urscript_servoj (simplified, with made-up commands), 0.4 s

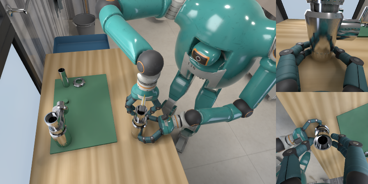R joints 108 52 -76 96 -84 88 -50, 510 -100 942, 1 0 -100, 46 -89 1, 45, tips 0 -30 145, 12 31 146, -12 32 146. L joints 28 8 -30 101 -155 30 -106, 504 -95 785, 65 -71 -27, -74 -67 -1, 54, tips 0 36 145, 12 -36 146, -12 -35 146. Torso joints 431. Base. Camera 853 57 1508, -56 -30 -77, -55 83 7
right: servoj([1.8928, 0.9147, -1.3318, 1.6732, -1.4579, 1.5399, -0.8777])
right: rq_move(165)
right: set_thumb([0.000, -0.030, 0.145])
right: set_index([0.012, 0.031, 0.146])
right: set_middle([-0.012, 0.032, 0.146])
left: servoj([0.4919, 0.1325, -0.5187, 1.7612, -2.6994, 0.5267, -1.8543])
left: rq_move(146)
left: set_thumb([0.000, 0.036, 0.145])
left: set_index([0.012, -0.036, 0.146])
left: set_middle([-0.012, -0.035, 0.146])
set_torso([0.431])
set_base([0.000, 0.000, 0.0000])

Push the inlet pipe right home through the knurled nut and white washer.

right: servoj([1.8970, 0.9156, -1.3288, 1.6702, -1.4535, 1.5456, -0.8808])
right: rq_move(155)
right: set_thumb([0.000, -0.033, 0.145])
right: set_index([0.012, 0.033, 0.146])
right: set_middle([-0.012, 0.033, 0.146])
left: servoj([0.4910, 0.1335, -0.5196, 1.7609, -2.6981, 0.5229, -1.8551])
left: rq_move(176)
left: set_thumb([0.000, -0.002, 0.131])
left: set_index([0.012, -0.005, 0.137])
left: set_middle([-0.012, -0.004, 0.137])
